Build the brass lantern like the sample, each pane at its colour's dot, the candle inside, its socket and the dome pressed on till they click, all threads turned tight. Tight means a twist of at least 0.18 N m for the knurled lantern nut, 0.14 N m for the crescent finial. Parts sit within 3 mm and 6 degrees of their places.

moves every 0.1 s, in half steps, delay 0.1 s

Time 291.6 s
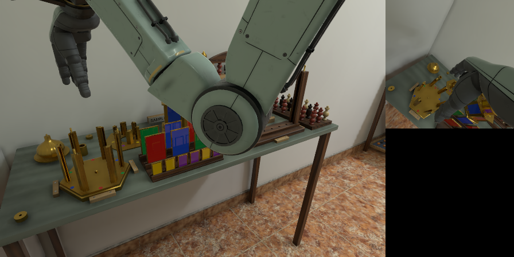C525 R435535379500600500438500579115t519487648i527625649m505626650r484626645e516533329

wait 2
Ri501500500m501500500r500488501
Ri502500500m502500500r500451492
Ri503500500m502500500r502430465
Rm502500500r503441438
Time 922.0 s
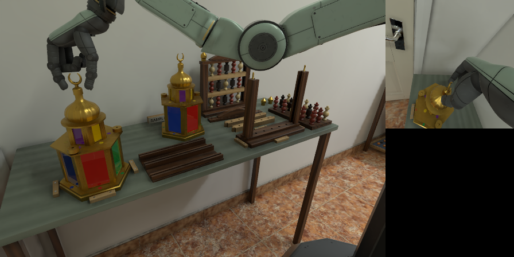C525 R431535387499598481400500505024t520526649i520586650m508552590r487549580e539515388

R500452500
R502464500
R500482500
R500496500
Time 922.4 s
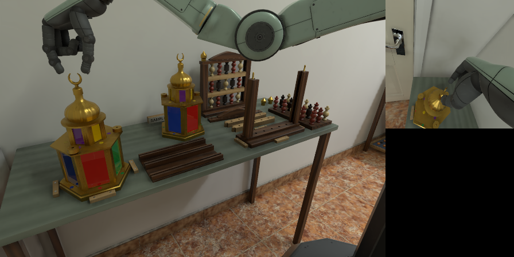C525 R431526387499598481400500505024t520526649i520586650m508552590r487549580e537510388

hold
hold
Ri500501500
Rt500493501i501509501m500501509
Rt500480502i503521502m499511533
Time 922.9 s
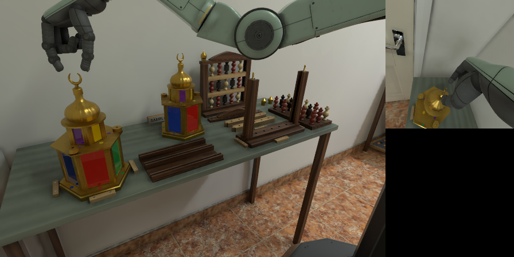C525 R431525387499598481400500505025t520526649i520587650m508552590r487549580e537510388

Rt500469500i507530500m498543554
Rt500470498i509527498m498569547
Rt500480497i508517497m502552525
Rm502530503
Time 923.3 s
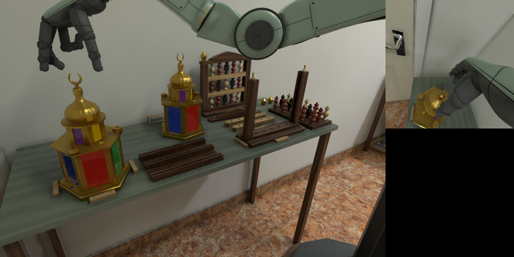C525 R431525387499598481400500505102t519492649i528621650m506605650r487549580e537510388

Rm502513499
hold
Rt500503501i500499500m500495500
R500498498502504500500t500507501i500496499m500488500
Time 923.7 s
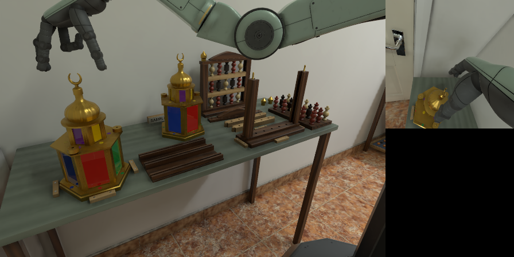C525 R431525387499598481400500505115t519487647i531621650m508625650r487549580e537510388

R500496498506508499500t500510501i500494499m500488500
R502494498506512499500t500511500i500493498m500490500
R501494496508514501500t500510500i500492499m500490500
R501496496510516498500t500510500i500491500m500490500
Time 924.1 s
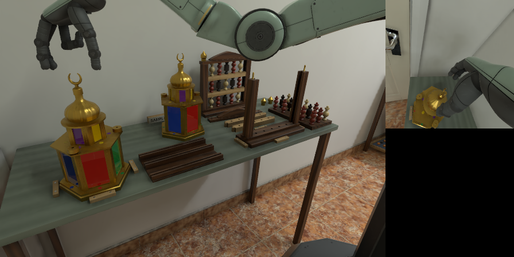C525 R431524387498599484401500512092t519499649i530612650m508610650r487549580e537510386

R501496496510520498500t500510500i500490500m500489500
R501496496510520498500t500511500i500490500m500489500
R501498496510520498500t500511500i500490500m500489500
R500500498510518498500t500510500i500489500m500489500
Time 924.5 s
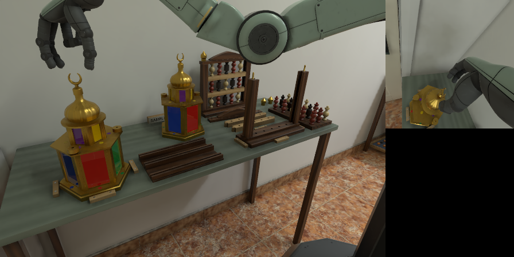C525 R431524386498600492403500526066t519512649i530599650m508596650r487549580e536511381

R500504498509516496500t500510500i500489500m500495500
R500504498507514497500t500508500i500495500m500496500
R499504496506510497500t500503500i500496500
R502504498504508497500t500503500
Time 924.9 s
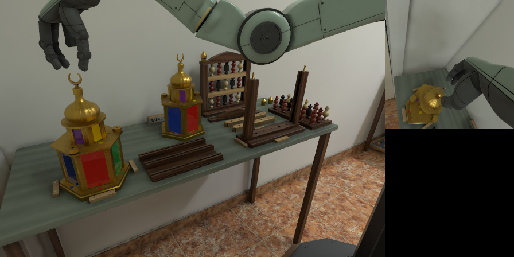C525 R431524386499600498407500537045t519524649i530589650m508588650r487549580e536510377

R500502500504506499500m500499500
Rt500500499i501500500
Rt500501500m501500500
hold
